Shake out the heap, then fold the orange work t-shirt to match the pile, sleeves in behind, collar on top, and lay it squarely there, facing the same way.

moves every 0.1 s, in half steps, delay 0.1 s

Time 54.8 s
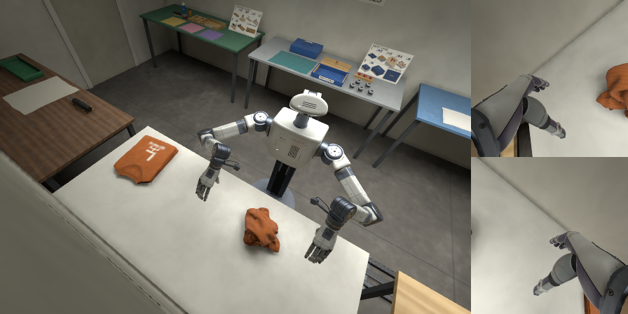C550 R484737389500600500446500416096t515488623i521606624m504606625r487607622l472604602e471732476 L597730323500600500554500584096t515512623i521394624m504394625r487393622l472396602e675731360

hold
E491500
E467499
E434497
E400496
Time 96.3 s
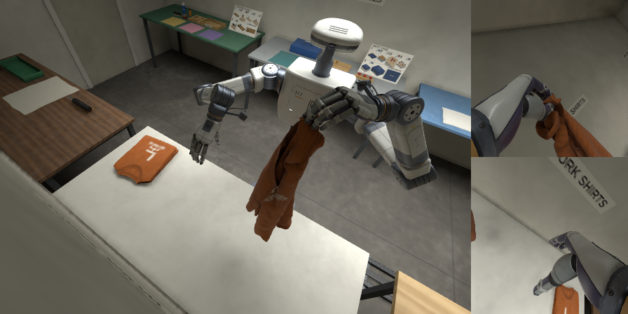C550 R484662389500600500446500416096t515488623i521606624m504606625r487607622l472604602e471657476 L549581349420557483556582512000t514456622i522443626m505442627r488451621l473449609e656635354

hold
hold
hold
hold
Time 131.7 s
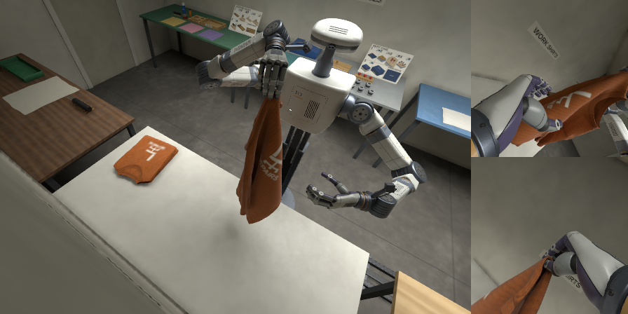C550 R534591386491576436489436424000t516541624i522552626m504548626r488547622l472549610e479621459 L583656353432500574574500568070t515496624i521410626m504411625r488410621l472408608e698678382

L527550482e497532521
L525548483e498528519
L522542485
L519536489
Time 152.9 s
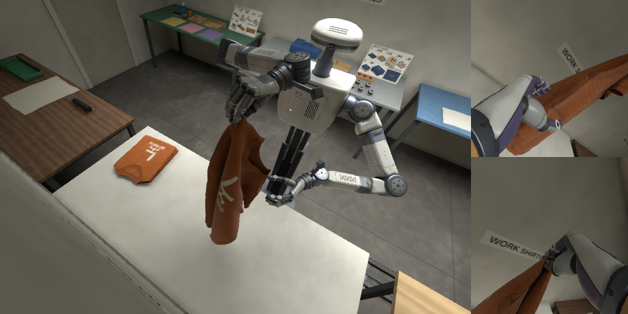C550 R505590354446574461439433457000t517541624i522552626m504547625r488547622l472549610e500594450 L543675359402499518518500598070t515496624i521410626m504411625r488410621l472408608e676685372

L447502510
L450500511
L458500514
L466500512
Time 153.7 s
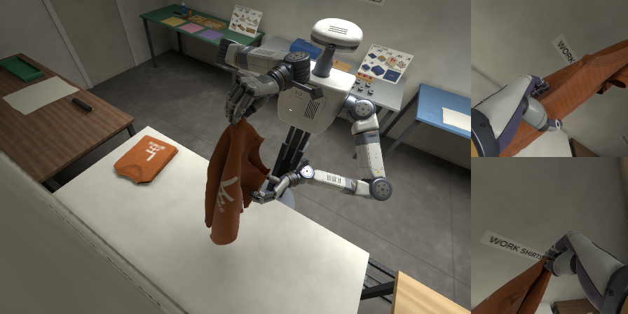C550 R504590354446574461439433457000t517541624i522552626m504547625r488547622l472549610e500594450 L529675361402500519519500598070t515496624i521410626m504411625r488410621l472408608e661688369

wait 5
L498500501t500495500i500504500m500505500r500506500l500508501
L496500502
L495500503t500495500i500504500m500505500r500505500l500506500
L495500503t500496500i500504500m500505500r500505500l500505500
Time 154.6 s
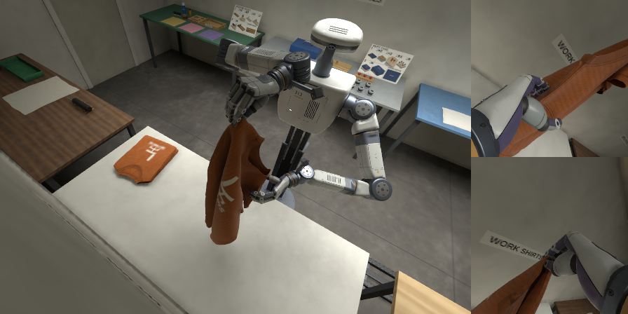C550 R505590354446574461439433457000t517541624i522552626m504547625r488547622l472549610e500594450 L529675362402500519519500598063t515492624i521413626m504414625r488415621l473415609e661688369

L495500503t500496500i500505500m500505500r500505500l500505500
L496500502t500496500i500505500m500505500r500505500l500506500
Lt500496500i500505500m500505500r500505500l500505500
Lt500496500i500505500m500505500r500505500l500505500
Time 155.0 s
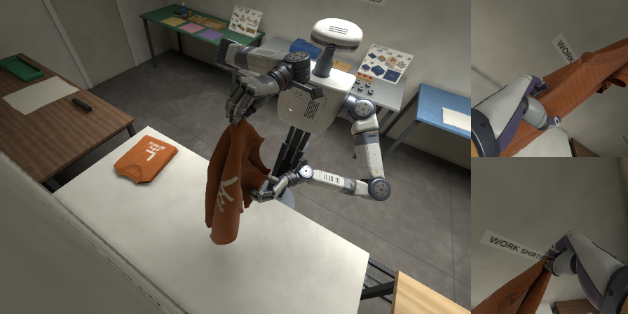C550 R504590354446574461439433457000t517541624i522552626m504547625r488547622l472549610e500594450 L528675362402500519519500598053t515487624i521419626m504420625r488421621l473422609e660689369

Lt500496500i500505500m500505500r500505500l500505500
Lt500496500i500505500m500505500r500505500l500505500
Lt500496500i500506500m500505500r500505500l500505500
Lt500496500i500506500m500505500r500504500l500505500
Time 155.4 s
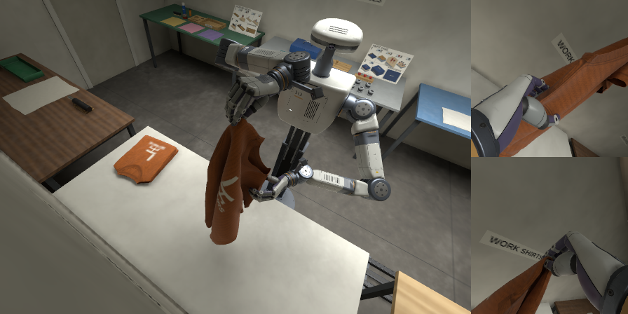C550 R504590354446574461439433457000t517541624i522552626m504547625r488547622l472549610e500594450 L528675362402500519519500598041t515483624i521425626m504427625r488427621l473428609e660689369

Lt500495500i500506500m500505500r500504500l500505500
Lt500495500i500506500m500505500r500504500l500505500
Lt500495500i500506500m500505500r500504500l500505500
Lt500495500i500506500m500505500r500504500l500505500
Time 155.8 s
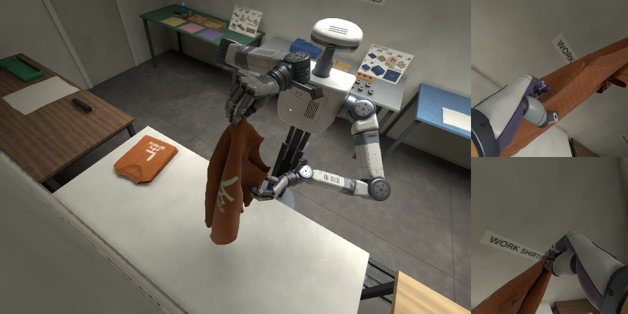C550 R504590354446574461439433457000t517541624i522552626m504547625r488547622l472549610e500594450 L528675362402500519519500598029t515477624i521433626m504433625r488433621l473435609e660689369

Lt500495500i500506500m500505500r500504500l500505500
Lt500495500i500506500m500505500r500504500l500505500
Lt500495500i500506500m500505500r500504500l500505500
Lt500495500i500506500m500505500r500504500l500505500
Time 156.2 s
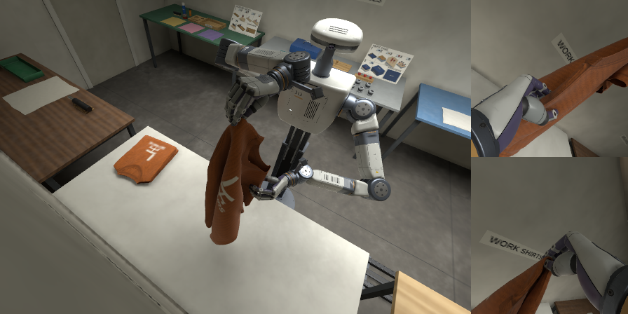C550 R504590354446574461439433457000t517541624i522552626m504547625r488547622l472549610e500594450 L528675362402500519519500598016t515471625i521441626m504440625r488438621l473441609e660689369

Lt500495500i500507500m500505500r500504500l500505500
Lt500495500i500507499m500505500r500504500l500505500
Lt500494500i500507498m500506500r500504500l500505500
Lt500494500m500506500r500505500
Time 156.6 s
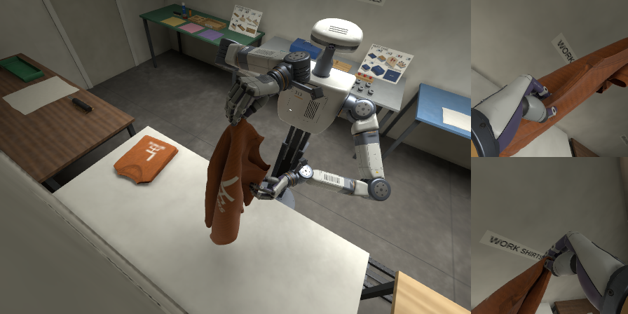C550 R504590354446574461439433457000t517541624i522552626m504547625r488547622l472549610e500594450 L528675362402500519519500598003t515465625i521448626m504446626r488443621l473447609e660689369

Lt500493500m500506500r500505500
Lt500495499i499502500m500502499r500508500
Lt501480493i499510496m501507496
Lt503466484i498519491m501510494
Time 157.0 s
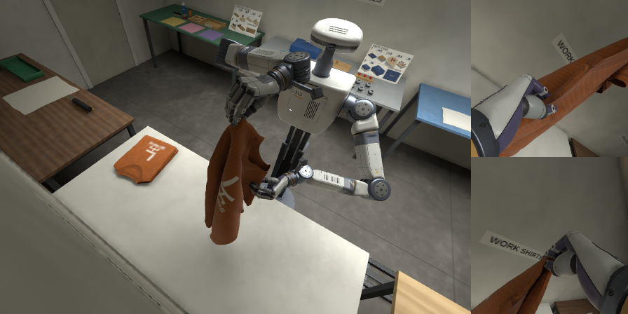C550 R504590354446574461439433457000t517541624i522552626m504547625r488547622l472549610e500594450 L528675362402500519519500598000t515464626i521449626m503450627r488449622l473451609e660689369

Lt505457476i497523488m501512493
Li497524488m502511494
hold
hold
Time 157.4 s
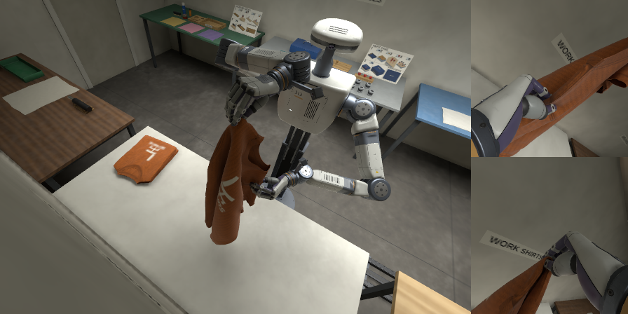C550 R504590354446574461439433457000t517541624i522552626m504547625r488547622l472549610e500594450 L528675362402500519519500598000t516461625i521449626m505452625r488453622l473451609e660689369

Lt505459477
hold
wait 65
R498500505500498500500 L511490490500506500500
R495502509500494500500 L523478480500514500500e536452478
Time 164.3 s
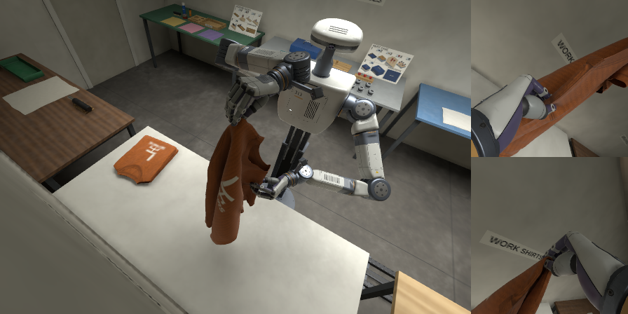C550 R504590354446574461439433457000t517541624i522552626m504547625r488547622l472549610e500594450 L528675362402500519519500598000t515461625i521449626m503454625r488454621l473451609e660689369

R495504512500490500500 L533470468500520500500e550428469
R495506512500488500500 L539468466500522500500e553424472
R492508515500486500500 L542466464500524500500e553422476
R490508516502486499500 L542462464500526500500e551424482
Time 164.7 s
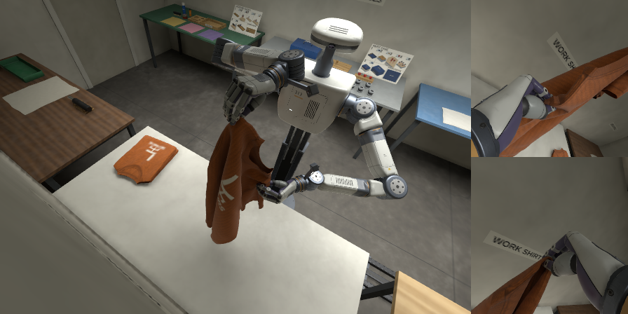C550 R503591356448574458442433453000t517541624i522552626m504547625r488547622l472549610e496595453 L534670357405499531531500595000t515460625i521448626m503454625r488454621l473451609e668678365

R489508519502486499500 L542458462500530500500e546432489
R489508519502484499500 L542456462500532500500t506461478
R489508519500482500500 L540454463499534498500
R487508520500482500500 L536452465497532499500e514488502
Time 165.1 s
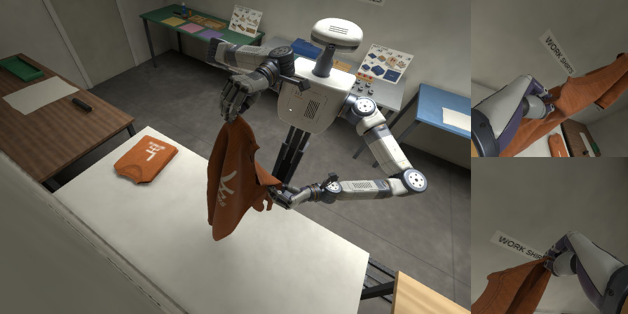C550 R501592360453575453447434447000t517541624i522552626m504547625r488547622l472549610e490598459 L543662350413499550550500587000t514459624i521448626m503454625r488454621l473451609e676665363

R487506520500484500500 L534448470488520495500e513480500
R485506520502484499500 L532448474478508491500e517468498
R485508523501484497500 L532442478469498486500e525444497
R482508527499484498500 L531440481464494486500e525430497
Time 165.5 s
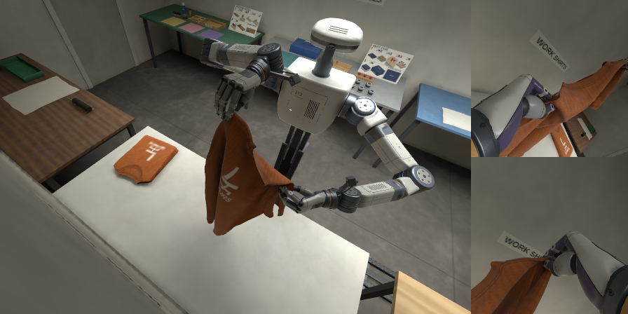C550 R499594363459575449453434441000t517541624i522552626m504547625r488547622l472549610e484601465 L550652345420509559560506580000t514458624i521448626m503453625r488454621l473451609e680661363

R482508527500484500500 L529436482462494485500
R482506527500484500500 L525436483462494485500
R481508525502484499500 L523438484461492483500
R479508526502484499500 L523438484459492484500
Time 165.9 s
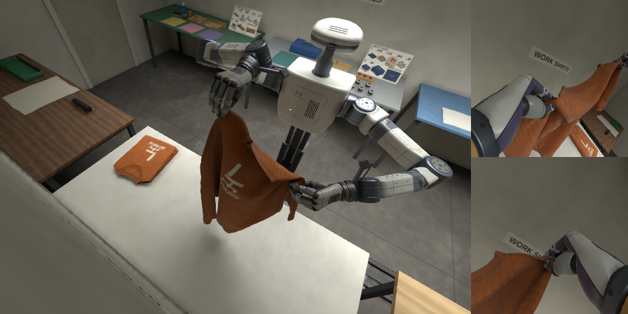C550 R496596368465575444460434436000t517541624i522552626m504547625r488547622l472549610e478605473 L555641341419531550557520580000t514458624i521448626m503453625r488454621l473451609e684647362

R481508525500484500500 L523438487459492484500
R484506526500484500500 L520440490460494486500
R485508525500484500500 L518440491460494486500
R486508522502484499500 L514444491461492483500m503511494
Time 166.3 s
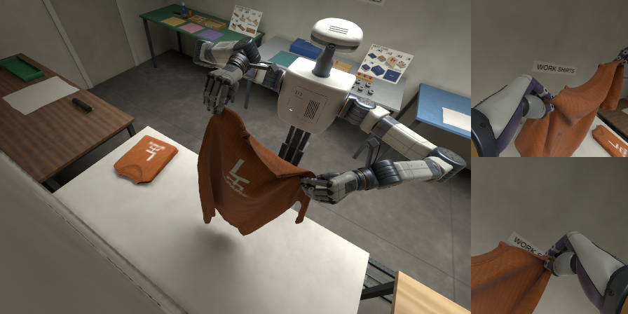C550 R492597373471576441467435432000t516541624i522552626m504547625r488547622l472549610e474610482 L560630338422551535556535575000t514458624i521448626m502453625r488454621l473451609e687636364

R489508519501484497500 L512448492462492485500
R493508517499484498500 L511450495462492485500e497464504
R493508517500486500500 L509454496462494485500e497466504
R494508514500486500500 L507454497464494484500e495466503
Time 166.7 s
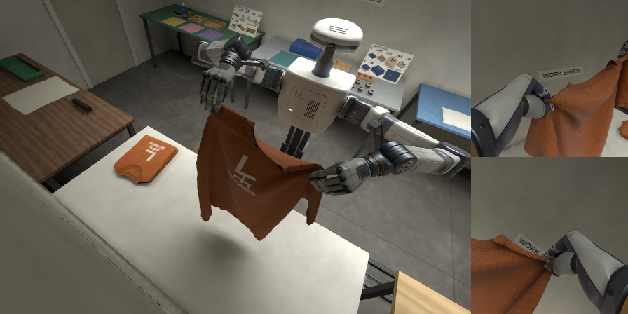C550 R490599376478576439474435429000t516541624i522552626m504547626r488547622l472549610e471614488 L562621336427566516557547567000t514458624i522449626m503453625r488454621l473451609e687630364

R494508514500488500500 L507458497464494486500
R494508514500488500500 L507460497467494487500
R495508513500488500500 L505464497467494487500
R497508512500488500500 L504466498468494489500
